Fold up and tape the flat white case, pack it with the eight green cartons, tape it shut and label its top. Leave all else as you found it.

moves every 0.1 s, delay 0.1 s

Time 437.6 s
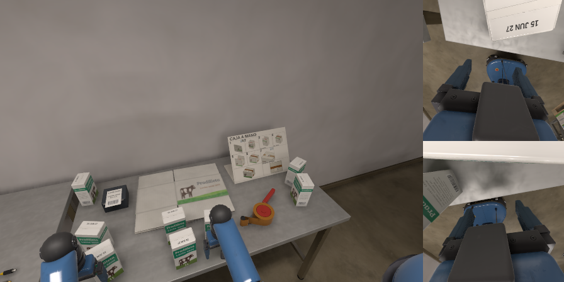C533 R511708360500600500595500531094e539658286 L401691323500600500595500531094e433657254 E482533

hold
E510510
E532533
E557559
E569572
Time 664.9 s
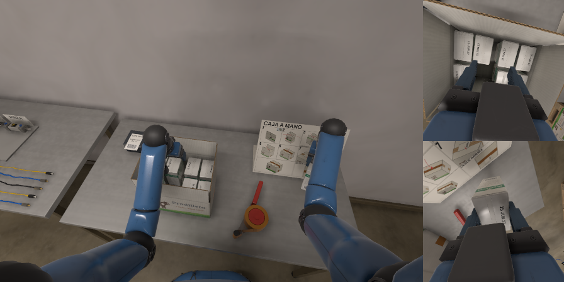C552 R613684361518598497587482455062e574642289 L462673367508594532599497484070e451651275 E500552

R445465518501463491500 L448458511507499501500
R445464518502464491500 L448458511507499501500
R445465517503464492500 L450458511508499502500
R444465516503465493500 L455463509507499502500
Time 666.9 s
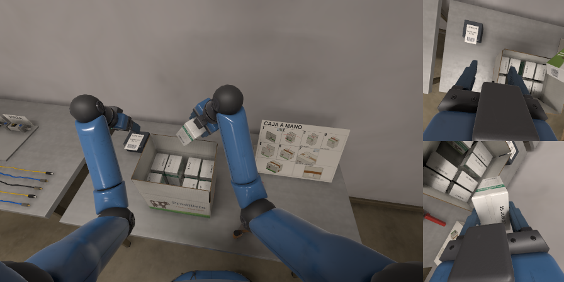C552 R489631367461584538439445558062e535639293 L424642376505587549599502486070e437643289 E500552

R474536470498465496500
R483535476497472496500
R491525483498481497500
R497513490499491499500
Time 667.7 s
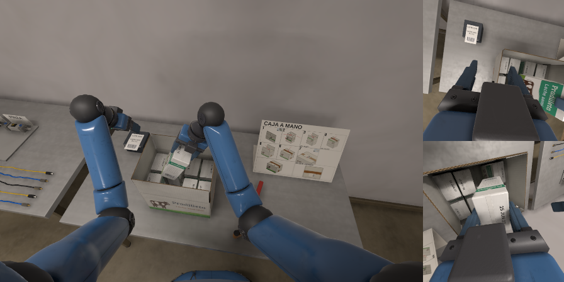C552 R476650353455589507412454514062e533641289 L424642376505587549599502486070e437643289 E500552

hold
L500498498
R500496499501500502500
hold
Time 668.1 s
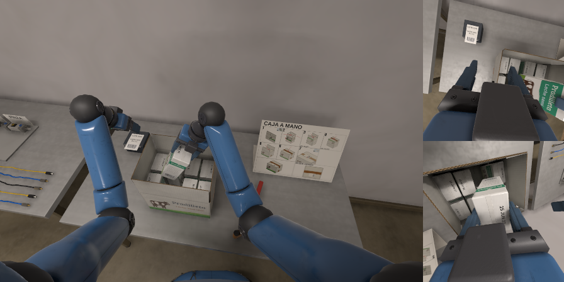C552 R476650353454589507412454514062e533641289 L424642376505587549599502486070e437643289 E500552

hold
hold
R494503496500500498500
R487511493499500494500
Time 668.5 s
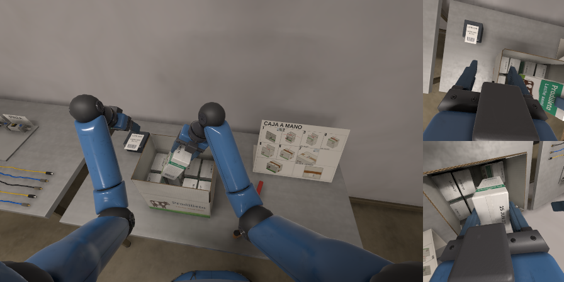C552 R476650353455589507412454514062e533641289 L424641376505587549599502486070e436643289 E500552

R481517490498500491500
R478518489498500489500 L499499498
R480515490499500490500
R484512492499500492500
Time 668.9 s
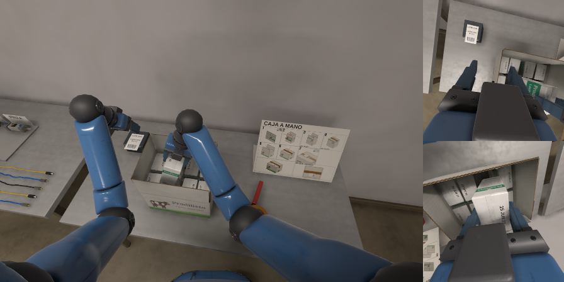C552 R467660349471595505406470515062e527639288 L424641376505587549599502486070e437643289 E500552

R488512494499500493500
R489512495499500492500
R489512496499500492500
R488514497498500493500
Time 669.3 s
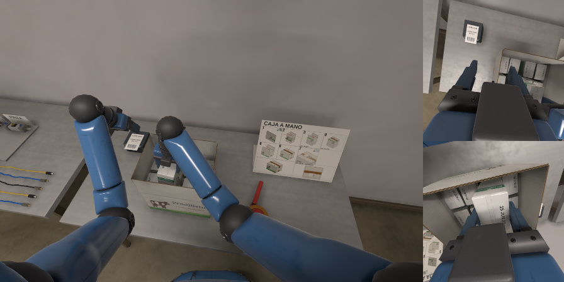C552 R461667347484599503403484516062e520636288 L424641376505587549599502486070e436643289 E500552

R489518499499500494500
R491523499499500494500
R495532498499500496500
R497541498
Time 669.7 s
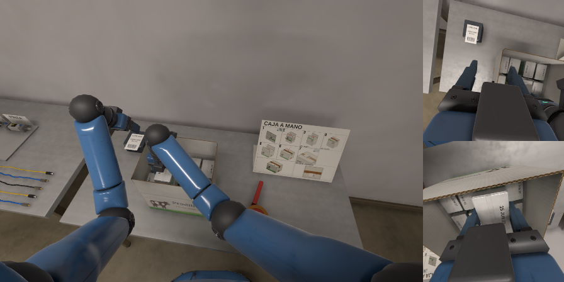C552 R457678347494600501402494516062e515633289 L424641376505587549599502486070e437643289 E500552

R499546497
R500544498500500500500
R501538498
R500531499
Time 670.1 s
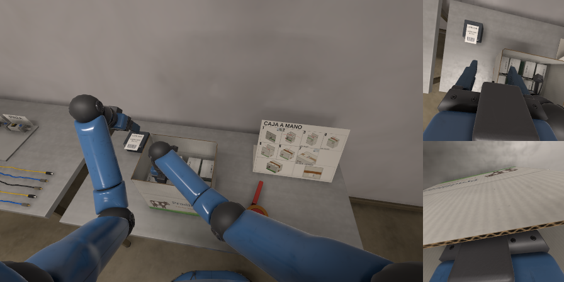C552 R456699347495600500401495516062e514633288 L424641376505587549599502486070e436643289 E500552

R500521499
R500513499500500499510
R500505499500500499507
hold
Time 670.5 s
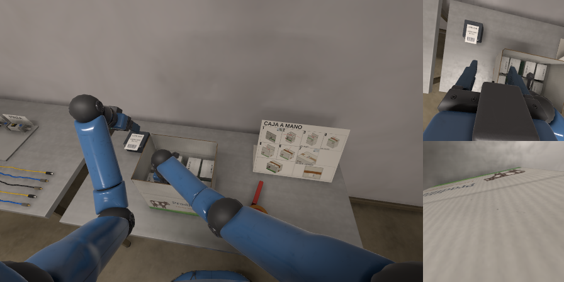C552 R456709347496600500401496516062e512630290 L424641376505587549599502486070e437644290 E500552

R502501499500500500500
R501501500
hold
hold
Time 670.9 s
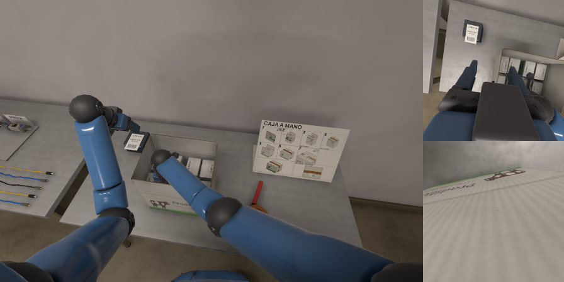C552 R456709347496600501401496516070e512630290 L424641376505587549599502486070e436643290 E500552

hold
hold
hold
hold
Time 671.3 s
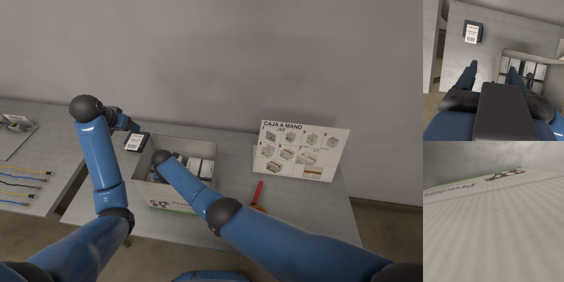C552 R456709347496600501401496516070e512630290 L424641376505587549599502486070e436644290 E500552

hold
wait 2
R500500501
hold
R500500501
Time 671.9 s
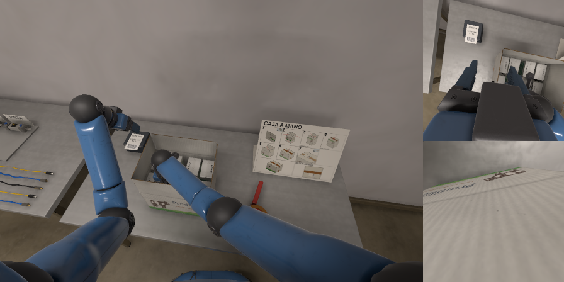C552 R456709347496600500401496516070e512630291 L424641376505587549599502486070e436643290 E500552

hold
hold
R500493500
R501484500
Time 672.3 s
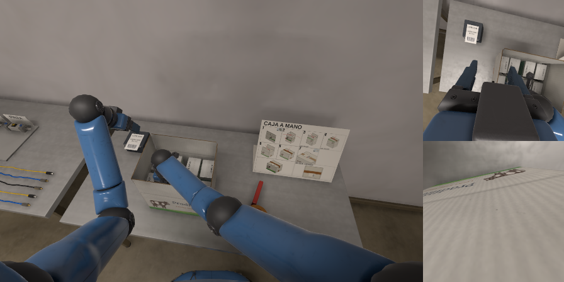C552 R456709347496600500401496516070e512629291 L424641376505587549599502486070e436643290 E500552

R502473502
R504463506
R508457513500501501500
R514455519499503502460 L502499500501499500524
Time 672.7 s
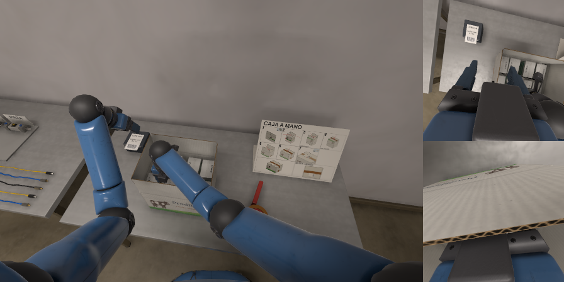C552 R457695349495600501401495516069e514632290 L424641376505587549599502486070e436643290 E500552

R524458523499506504460 L510498500
R534462526499508506460 L522495499502500500500
R542465527499510508500 L540490498505500501500
R546466528499512510460 L556486496506499501500
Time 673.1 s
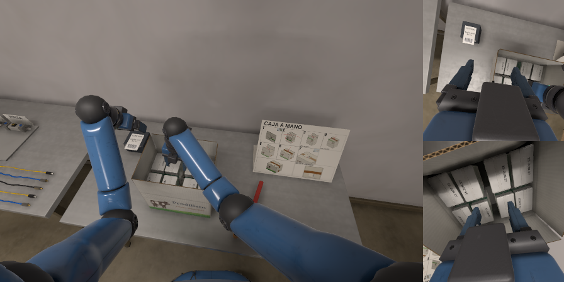C552 R469677360488599501404488526054e520632294 L431640376505586552599503487092e439644289 E500552

R549467527500513510460 L563483494506499500500
R550469526501512510467 L562483493505499499500
R551471525501512510500 L551486493504500499500
R551471524502512510500 L536490495503500499500
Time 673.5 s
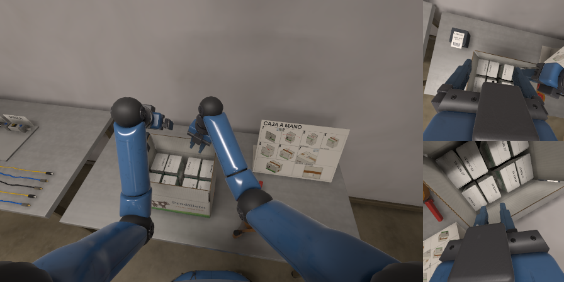C552 R490663371473596505414473543021e532634298 L456633373503581559599504489094e449646287 E500552

R552473523503512510500 L518495497
R554474521504511510500 L505498499
R555475519504511510500 L500500500
R556475517504511509500
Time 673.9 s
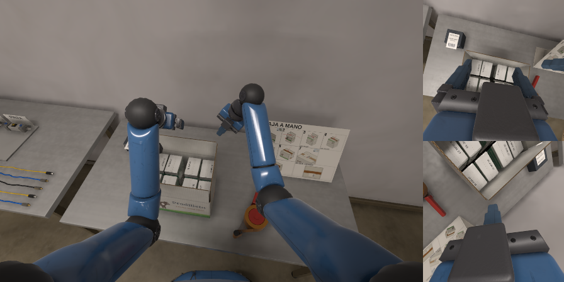C552 R514651381460590516428458555000e546635301 L464631372504580560599504489094e455646286 E500552

R558475515504511508500
R556476514503510507500
R545481511502508506500
R532486507502506504500
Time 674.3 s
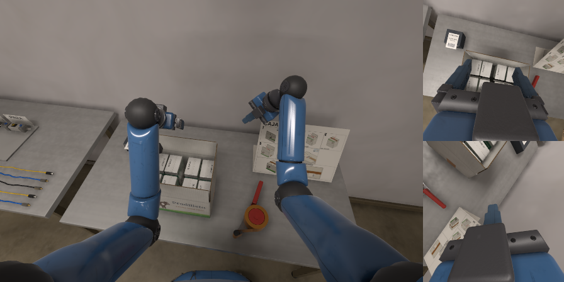C552 R538641388453584527443447563000e559634304 L464631372504580560599503489094e454646287 E500552

R516493503
R504497501500501500500
hold
R499500500
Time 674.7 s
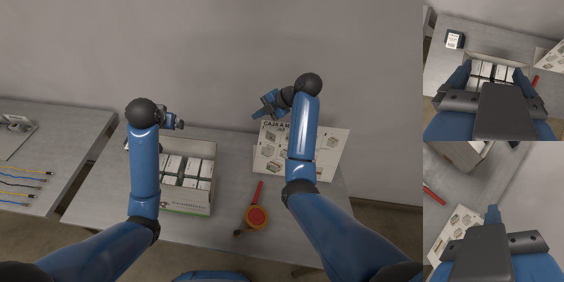C552 R545638389451582530447445565000e564633304 L464631372504580560599503489094e454646286 E500552

hold
hold
hold
L501500501
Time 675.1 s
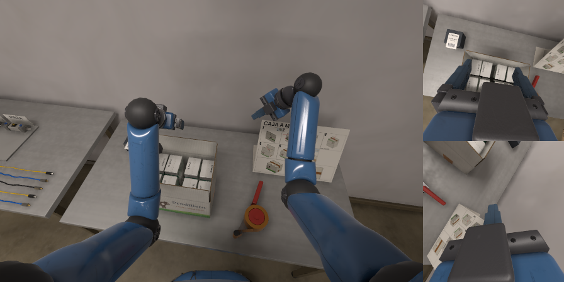C552 R545638389452582530447445565000e564633305 L464631372504580560599503489094e454646286 E500552

hold
hold
hold
B499502500
B498507499
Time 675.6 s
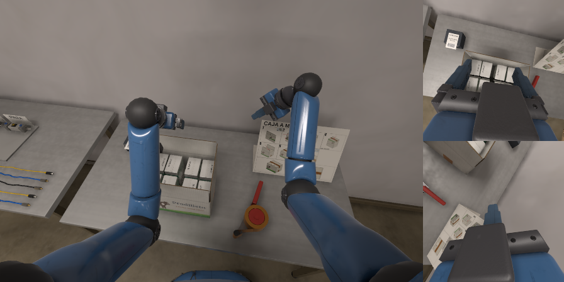C552 R545638389452582530447445565000e564633305 L464631373504580560599503489094e455646287 E500552

L499499499 B496514498
B494521498
B492528497
B490535496
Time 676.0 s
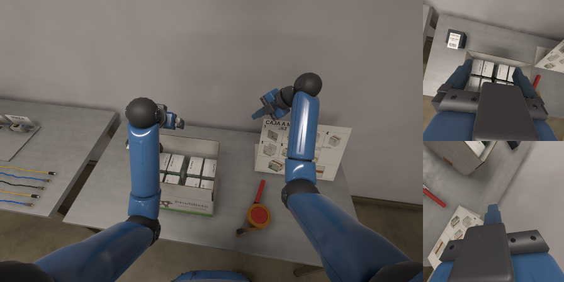C552 R544639389451582530447445565000e563633304 L464631372504580560599504489094e453646286 E500552

B489540496
B488544495
B487548494
B485551494
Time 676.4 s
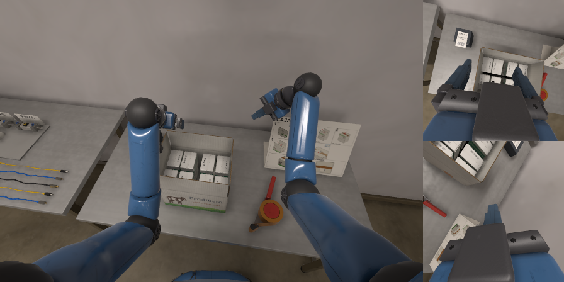C552 R545638389452582530447445565000e564633305 L464631373504580560599504489094e455646287 E500552

B485553495
B485553495
B485553494
B485552494
